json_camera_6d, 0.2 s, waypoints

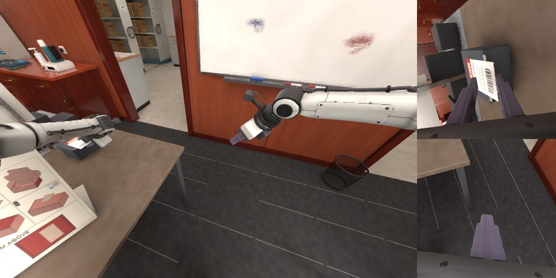R 103 7 565, -36 37 86, 73 -46 51, 0. L -596 11 672, -78 25 58, 54 73 41, 34. Base. Head 3 42. Camera 547, 0 -74 -67
{"right": {"position": [0.103, 0.007, 0.565], "rotation": [-0.577, -0.810, 0.105, 0.732, -0.456, 0.507], "gripper": 0.000}, "left": {"position": [-0.596, 0.011, 0.672], "rotation": [0.324, -0.633, 0.703, 0.543, 0.733, 0.410], "gripper": 0.034}, "base": [0.000, 0.000, 0.000], "head": [0.054, 0.732]}

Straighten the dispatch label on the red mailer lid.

{"right": {"position": [0.104, 0.008, 0.566], "rotation": [-0.577, -0.810, 0.106, 0.732, -0.456, 0.507], "gripper": 0.000}, "left": {"position": [-0.597, 0.008, 0.671], "rotation": [0.328, -0.634, 0.700, 0.541, 0.734, 0.411], "gripper": 0.034}, "base": [0.000, 0.000, 0.000], "head": [0.044, 0.732]}
